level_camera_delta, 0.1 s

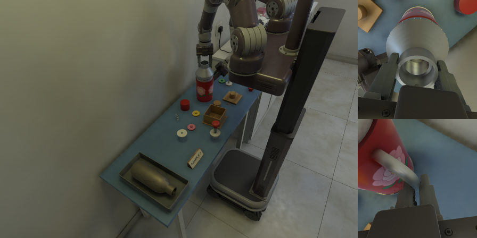R 154 885 1245, -69 71 -12, -17 0 99, 11. L 100 716 1164, 0 100 1, -100 0 7, 53. Base. Camera 982, -6 71 70, 100 8 0

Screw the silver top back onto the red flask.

R500500500501500500489 L500501500500500500490 B500500500
